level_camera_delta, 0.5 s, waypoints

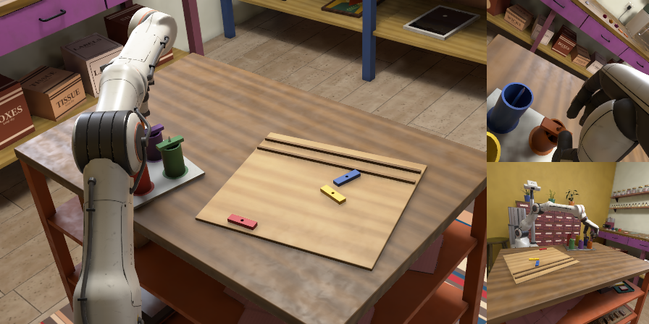R -344 808 1405, -3 100 6, -57 -7 82, 11, tips 25 43 154, 25 90 156, 9 61 105, -14 57 94, -31 56 85. Base. Camera 902, -6 57 82, 100 10 0

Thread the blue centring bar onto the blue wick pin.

R671503424500501500501t500499500i500500500m500500500r500500500l500500500 B500500500
